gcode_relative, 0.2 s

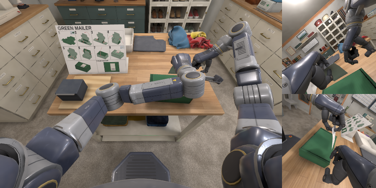R 558 -317 120, -17 2 -98, 10 99 0, 19, tips 17 23 106, 17 71 107, 6 44 74, -10 40 66, -21 39 60. L 536 -196 182, 57 -4 -82, -82 6 -57, 0, tips 18 -38 107, 20 -49 107, 6 -45 63, -10 -42 56, -22 -41 51. Base. Head 0 54. Camera 107 -2 543, 58 0 -81, 0 -100 0

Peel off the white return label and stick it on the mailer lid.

T1 G91 G1 X7.3 Y0.3 Z0.0 A0.0 B0.0 C0.0 S19.1
T2 G91 G1 X2.5 Y-0.5 Z-7.6 A0.3 B-0.2 C0.0 S0.4
